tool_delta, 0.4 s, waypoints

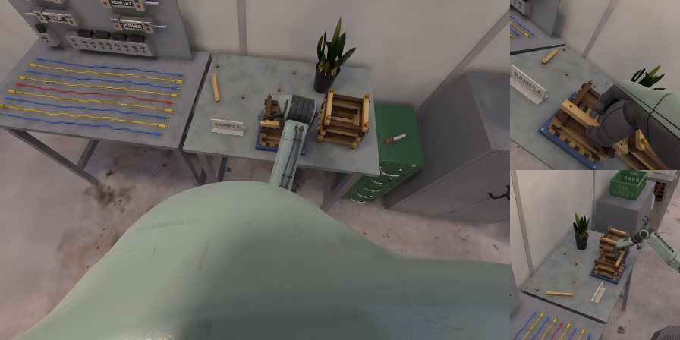R 100 709 541, -3 100 3, 8 -3 100, 13, tips 19 40 148, 28 73 148, 4 71 146, -14 48 80. Base. Camera 878, 0 90 44, 100 0 0

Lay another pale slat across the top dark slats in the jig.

R499499513500500500487t501518494i500492497m501492496r500500500 B500500500
